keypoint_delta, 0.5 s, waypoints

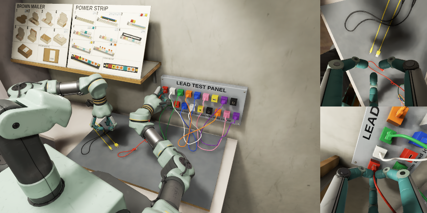R -20 549 931, 41 0 91, -13 99 6, 4, tips 0 -9 132, 6 9 134, -10 5 133. L -292 657 805, 0 100 0, 5 0 100, 27, tips 0 21 132, 19 -11 133, -19 -11 133. Base. Camera 799, -3 56 83, 100 6 0

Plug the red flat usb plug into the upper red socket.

R502499501501496499500505500t500498501i506498498m501501499 L500500500501500505500500496t500499499i500500500m500500500 B500500500
